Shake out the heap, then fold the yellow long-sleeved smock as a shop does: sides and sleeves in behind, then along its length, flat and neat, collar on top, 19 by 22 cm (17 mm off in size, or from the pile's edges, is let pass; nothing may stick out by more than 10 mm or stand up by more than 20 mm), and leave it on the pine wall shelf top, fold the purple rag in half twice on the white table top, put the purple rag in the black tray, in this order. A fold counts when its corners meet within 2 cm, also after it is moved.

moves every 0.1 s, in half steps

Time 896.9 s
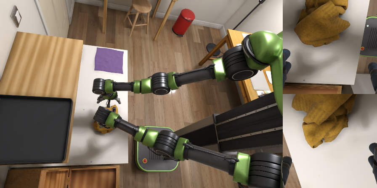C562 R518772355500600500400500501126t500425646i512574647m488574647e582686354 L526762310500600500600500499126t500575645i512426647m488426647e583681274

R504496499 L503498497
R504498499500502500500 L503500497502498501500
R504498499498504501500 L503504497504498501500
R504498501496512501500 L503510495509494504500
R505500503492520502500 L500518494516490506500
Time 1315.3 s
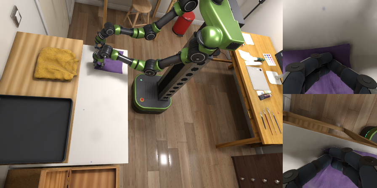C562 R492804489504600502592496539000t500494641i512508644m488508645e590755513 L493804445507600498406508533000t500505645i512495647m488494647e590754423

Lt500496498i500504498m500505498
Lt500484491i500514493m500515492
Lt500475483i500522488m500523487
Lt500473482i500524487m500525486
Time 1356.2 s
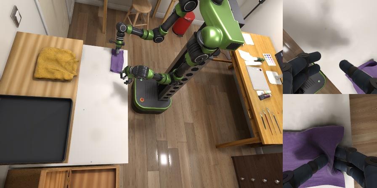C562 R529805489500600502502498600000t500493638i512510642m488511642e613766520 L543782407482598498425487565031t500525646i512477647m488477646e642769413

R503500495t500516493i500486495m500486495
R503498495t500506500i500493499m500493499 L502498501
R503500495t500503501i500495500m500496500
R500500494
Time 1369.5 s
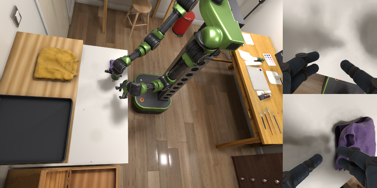C562 R526799425499585552513448585024t500479645i512520647m488520647e590739474 L539783377480598497476498597036t500527646i512474647m488474646e622766402

R502492470
R502488477494500500500
R502484485488498503500
R500480494483498505500
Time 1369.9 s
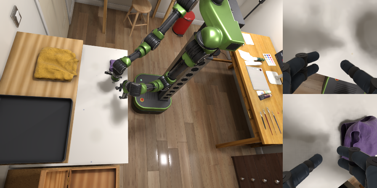C562 R526797421498587549513452587024t500479645i512520647m488520647e589736472 L539783377480598497476498597036t500527646i512474647m488474646e622766402

R501476498479498506500
R502470499479498506500
R502466501479496506500
R502460501477496506500
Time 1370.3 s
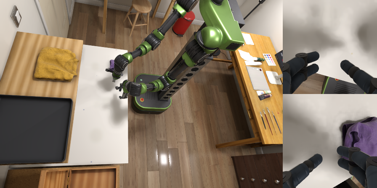C562 R526793420494592538513463592024t500479645i512520647m488520647e592742476 L539783377480598497476498597036t500527646i512474647m488474646e622766402

R503460503479496506500
R503464503483498505500
R503472503487500504500
R503484503492500502500
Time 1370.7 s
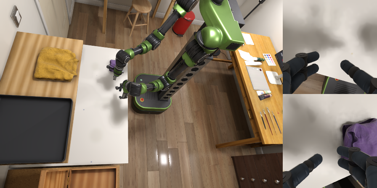C562 R526787420491596528513473595024t500479645i512520647m488520647e594746481 L539783377480598497476498597036t500527646i512474647m488474646e622766402

hold
hold
hold
R502496508
R502496516498500499500
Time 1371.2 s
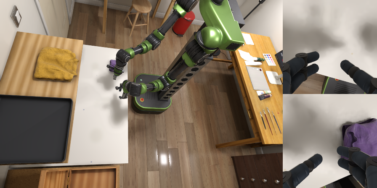C562 R526787421491596527513474596024t500479645i512520647m488520647e594747481 L539783377480598497476498597036t500527646i512474647m488474646e622766402

R501494533493498498500 L502498506
R501492549491498496500 L500498508
R499488565489498497500 L500498515499500498500
R501488572487498497500 L499496519
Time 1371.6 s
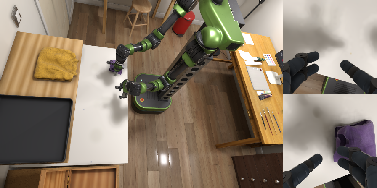C562 R526785428492597522511479597024t500479645i512520647m488520647e595750486 L539783379481598497476498597036t500527646i512474647m488474646e622766402

R500490577486498495500 L499498525
R500494577486498495500 L498498530499500498500
R500496575486498495500 L497500534501502498500
R499496573488498495500 L496500537503502497500
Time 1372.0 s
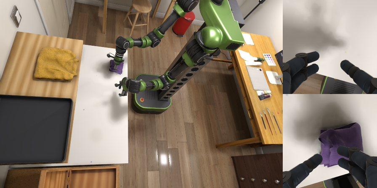C562 R526785440494599514510487599024t500479645i512520647m488520647e598755495 L538783383482598497476499597036t500527646i512474647m488474646e622766403

R499498571490498494500 L493504543505500495500
R499502571491496496500 L493506550505500495500
R498504569491496496500 L491508558507500494500
R500506568493498496500 L491510565507500494500
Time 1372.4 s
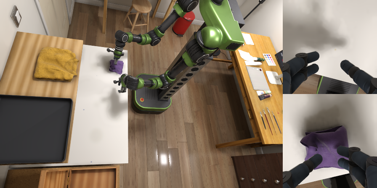C562 R525785452496600508507492599024t500479645i512520647m488520647e600758502 L537784391485599500476496597036t500527646i512474647m488474646e621767405

R500508566493498496500 L489514574507500494500
R501510562493498496500 L488516578507500494500
R500512558493498496500 L488518578507500494500
R499512550495498495500 L489516574507500496500
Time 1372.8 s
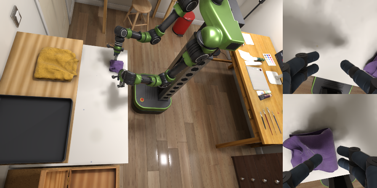C562 R525787462499600504506496600024t500479645i512520647m488520647e601760508 L535787404489599503476494597036t500527646i512474647m488474646e621767407

R500510537495498497500 L491512558505500496500
R501506527 L495508541
L498504523
R502502508499500498500 L501500510502500499500
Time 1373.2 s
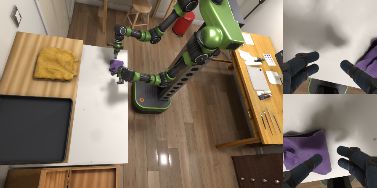C562 R525788466500600502505498600024t500479645i512520647m488520647e602761510 L533789411490599505476493597036t500527646i512474647m488474646e621767409

hold
hold
hold
R502496508501500502500 L498496507502502501500
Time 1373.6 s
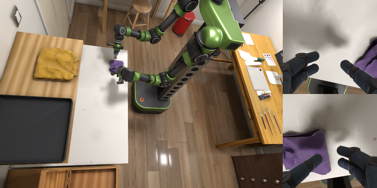C562 R525788466501600502506498600024t500479645i512520647m488520647e602761510 L533789411491599506476492597036t500527646i512474647m488474646e621767409

R503492518499500504500 L495490514504504501500
R504486536500502506500 L490484530508508500500
R506480552499504511500 L487478543512510499500
R507476562499504513500 L483476552516512500500
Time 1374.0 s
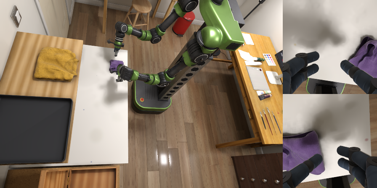C562 R525786472496600502507499600024t500479645i512520647m488520647e604762512 L532786416491599511480487597036t500527646i512474647m488474646e619766409

R506474567499504513500 L482476555518514499500
R506476567499504513500 L482476557519514501500
R506476565499504513500 L483480559519514501500
R507478562499504513500 L484484561519514501500
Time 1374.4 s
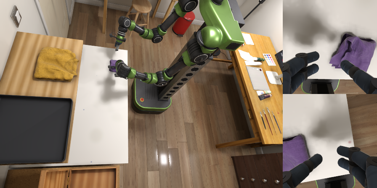C562 R525782483489599501509500600024t500479645i512520647m488520647e609764517 L528783425492597522488477597036t500527646i512474647m488474646e615765409

R507478562499504513500 L485488560518512499500
R507478562499504513500 L488494561516512500500
R505478563500504515500 L487496564516512500500
R505480563500502515500 L488500568515510500500
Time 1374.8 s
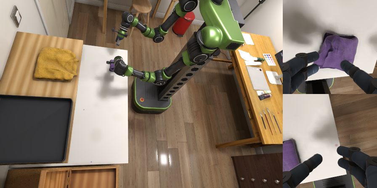C562 R526779493481598501511501599024t500479645i512520647m488520647e613766520 L526782436495595532494468595036t500527646i512474647m488474646e611764410

R506480565500502515500 L489502572515510500500
R506480565499502513500 L489504574515510500500
R505480563499504513500 L489506574515510500500
R506482559499504513500 L491508571515508500500
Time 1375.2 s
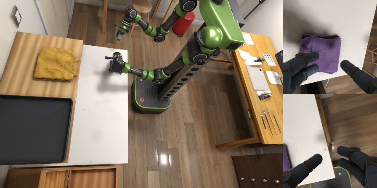C562 R526776503474597501513503599024t500479645i512520647m488520647e617767523 L524783448497592539499460592036t500527646i512474647m488474646e609763412

R506484552500502515500 L491510567515508500500
R504484545500502515500 L495514557513508501500
R504486538501502512500 L496518547511508501500
R502488531501502510500 L498532538
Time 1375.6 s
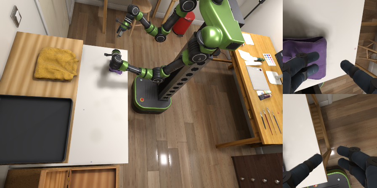C562 R527774510467595501513504599024t500479645i512520647m488520647e620767524 L523785457499589545503455589036t500527646i512474647m488474646e607763414

R502490522500502508500 L498546530504502501500
R502490514500500506500 L500548521
R502494508499500504500 L501538512
L502526506
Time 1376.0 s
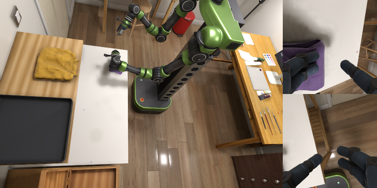C562 R527772513463593500514505599024t500479645i512520647m488520647e622768525 L522792461499588547504453588036t500527646i512474647m488474646e607763415

R502498501 L502518501
L502516499
L502518499
L502520499
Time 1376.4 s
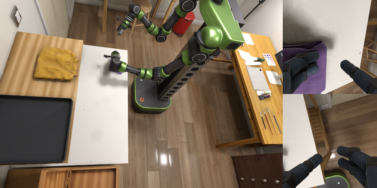C562 R527772513463593500514505599024t500479645i512520647m488520647e622768525 L522796461499588547504453588036t500527646i512474647m488474646e608763415

L502522499
L502522499
L502522499
L502518499
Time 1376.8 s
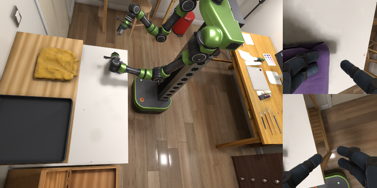C562 R527772513463593500514505599024t500479645i512520647m488520647e622768525 L522799461499588547504453588036t500527646i512474647m488474646e608763415

L502514499
L501508496
L500504492
L500500485
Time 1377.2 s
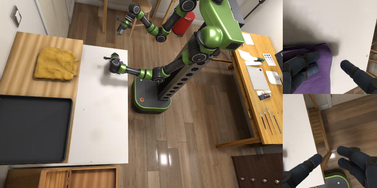C562 R527772513463593500514505599024t500479645i512520647m488520647e622768525 L522801461499588547504453588035t500527646i512475647m488474646e608763415

L499500482i500499500
L500500479
L500500477i500498500
L500498477
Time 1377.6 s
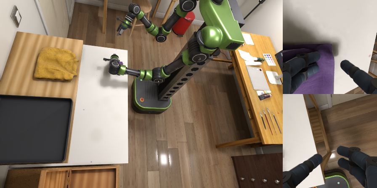C562 R527772513463593500514505599024t500479645i512520647m488520647e622768525 L522801457499588547504453588035t500527646i512475646m488475646e608763414

L500498477i500497500
L500500477m500499501
L500500477
L500500477
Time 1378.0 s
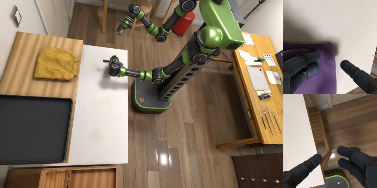C562 R527772513463593500514505599024t500479645i512520647m488520647e622768525 L521801454499588547504453588035t500527646i512475646m488475647e608763413

L500498477i500497501m500499500
L500498477m500498500
L500500477
L500500477
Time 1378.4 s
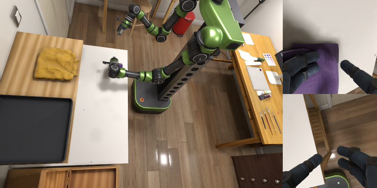C562 R527772513463593500514505599024t500479645i512520647m488520647e622768525 L521801450499588547504453588035t500527646i512474646m488475646e607763412

L502500477
L502500477m500498500
L500500477
L500500477i500497501
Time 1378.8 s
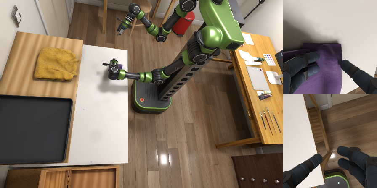C562 R527772513463593500514505599024t500479645i512520647m488520647e622768525 L521801446499588547504453588035t500527646i512475646m488475646e607763411

L500498477m500497501
L500500479
L502500483i500496501
Lm500497501
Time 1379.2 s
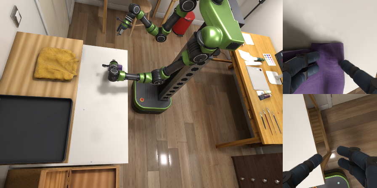C562 R527772513463593500514505599024t500479645i512520647m488520647e622768525 L521801443499588547504453588035t500527646i512475647m488475646e607762410

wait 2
Lm500496501
Li500495501
hold
L502498499
L502494499
L502488499
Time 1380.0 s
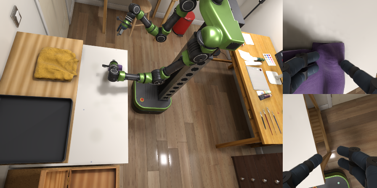C562 R527772513463593500514505599024t500479645i512520647m488520647e622768525 L521801443499588547504453588036t500527646i512474647m488474647e607762410

L502480499
L501472498m500498500
L501468498i500501500m500502500
L503468495i500503499m500503499
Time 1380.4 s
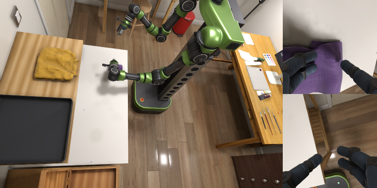C562 R527772513463593501514505599024t500479645i512520647m488520647e622768525 L521797442499588547504453588039t500527646i512471647m488471647e607762410

L505468495
L506468492
L508468492
L508470490i500501500
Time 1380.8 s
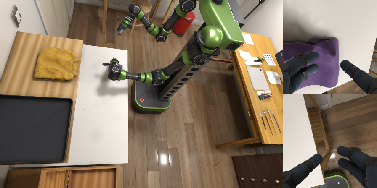C562 R527772513463593500514505599024t500479645i512520647m488520647e622768525 L521792441499588547504453588036t500527646i512473647m488474646e607762409

L509470489
L511470489
L513470488
L513474488
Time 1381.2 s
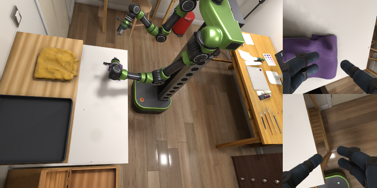C562 R527772513463593500514505599024t500479645i512520647m488520647e622768525 L523787439499588547504453588036t500527646i512474647m488474646e607763409

L511480489
hold
L505494496
hold
